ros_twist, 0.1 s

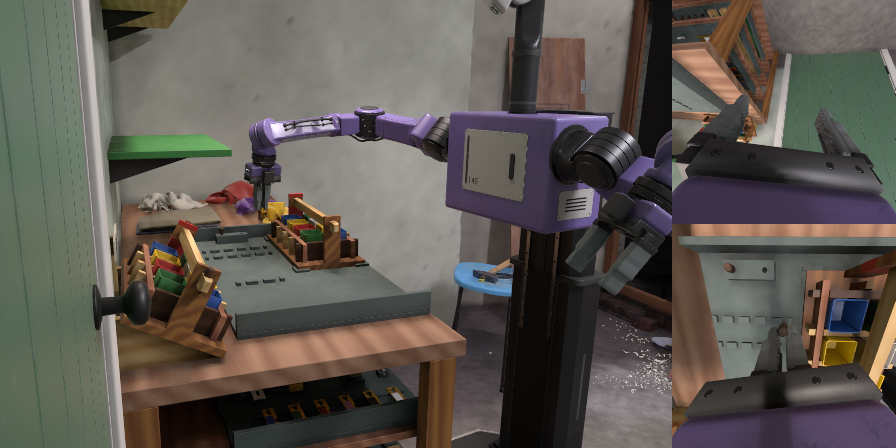R 477 -574 145, 2 -18 -98, -100 -5 -1, 13. L 340 446 210, 52 -24 -82, 42 91 0, 94. Base. Camera 1070 982 470, -46 -86 -23, -88 48 1

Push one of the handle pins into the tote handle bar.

right_twist: {linear: {x: -0.065, y: 0.214, z: 0.065}, angular: {x: -0.02, y: 0.03, z: -0.15}}
right_gripper: {position: 0.007}
left_twist: {linear: {x: 0.000, y: 0.000, z: 0.000}, angular: {x: 0.00, y: 0.00, z: 0.00}}
left_gripper: {position: 0.094}
cmd_vel: {linear: {x: 0.000, y: 0.000}, angular: {z: 0.00}}
